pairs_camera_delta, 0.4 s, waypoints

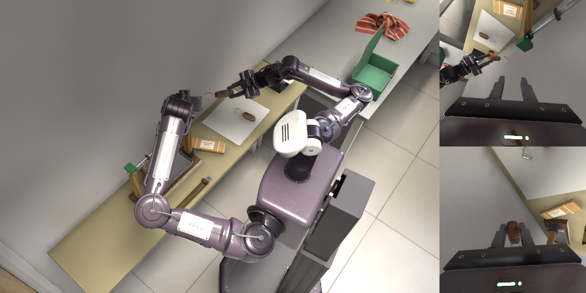R 50 -232 1654, -77 26 58, 25 96 -9, 29. L -109 -161 1378, 8 -19 98, -100 -3 8, 35. Base. Camera 2230, 2 -56 -83

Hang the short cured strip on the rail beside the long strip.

R: position x=-41 y=-7 z=-61 rotation rx=+16.3 ry=-16.7 rz=-8.9 grip=-3 | L: position x=+6 y=-45 z=+39 rotation rx=-2.1 ry=+9.6 rz=+8.5 | base forward=+0 left=+0 turn_left=+0.0
